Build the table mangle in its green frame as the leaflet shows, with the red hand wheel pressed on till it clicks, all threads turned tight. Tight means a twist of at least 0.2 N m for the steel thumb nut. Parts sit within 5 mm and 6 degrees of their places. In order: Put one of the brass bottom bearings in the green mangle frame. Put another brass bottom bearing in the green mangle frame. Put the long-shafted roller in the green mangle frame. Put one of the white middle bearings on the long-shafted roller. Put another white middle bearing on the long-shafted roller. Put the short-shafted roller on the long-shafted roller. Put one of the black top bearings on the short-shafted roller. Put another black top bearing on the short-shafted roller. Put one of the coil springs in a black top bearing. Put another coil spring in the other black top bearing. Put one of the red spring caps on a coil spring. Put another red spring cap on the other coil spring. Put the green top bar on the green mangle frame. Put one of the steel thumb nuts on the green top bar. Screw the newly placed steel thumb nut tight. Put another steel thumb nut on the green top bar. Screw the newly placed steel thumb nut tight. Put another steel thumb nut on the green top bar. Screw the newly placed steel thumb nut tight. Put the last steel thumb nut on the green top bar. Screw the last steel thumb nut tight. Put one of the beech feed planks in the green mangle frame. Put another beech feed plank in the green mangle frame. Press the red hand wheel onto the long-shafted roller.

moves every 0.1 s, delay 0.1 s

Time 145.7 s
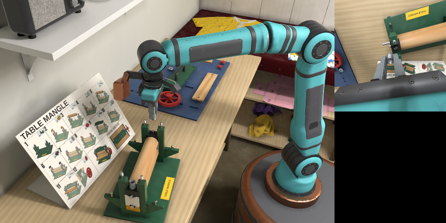C538 R491682477500600500477500403017

R501503495
hold
hold
R501498501
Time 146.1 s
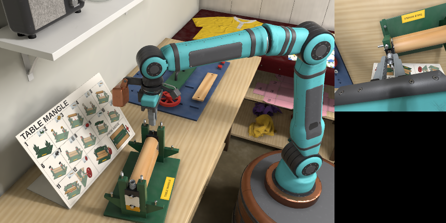C538 R491684474500600499478499402017

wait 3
R502499502
hold
R501498502
R501498501
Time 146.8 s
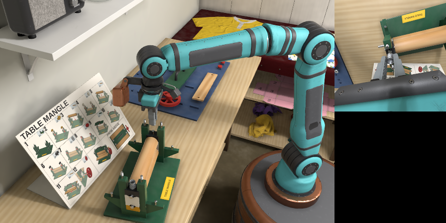C538 R491684475500600499478499402017

hold
hold
R501507501500500501506
R501515501
R501520501
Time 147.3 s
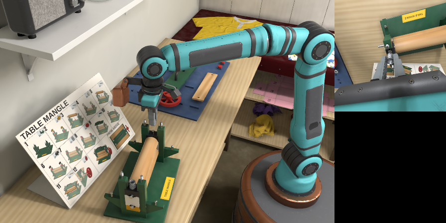C538 R491685475500600499478499402017

R501518501
R501514501
R501510501
R501509500
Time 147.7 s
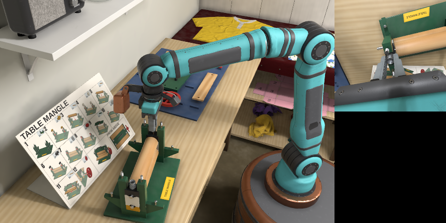C538 R491692475500600499478499402017

R502509500
R502506500
hold
R501499501500500500506
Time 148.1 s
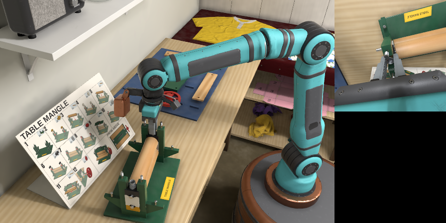C538 R491695475500600499478499402017

hold
hold
hold
hold
R501499501500500500514
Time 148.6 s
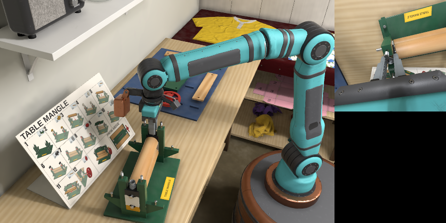C538 R491695475500600499478500402017

hold
hold
hold
R501493500
R501483500
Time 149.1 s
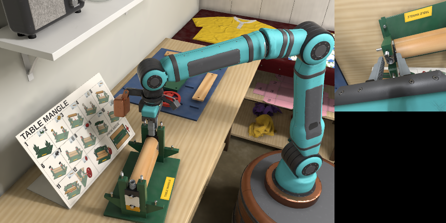C538 R491695475500600500478500402031

R501472500
R502464501
R504466505
R507473512500502500500
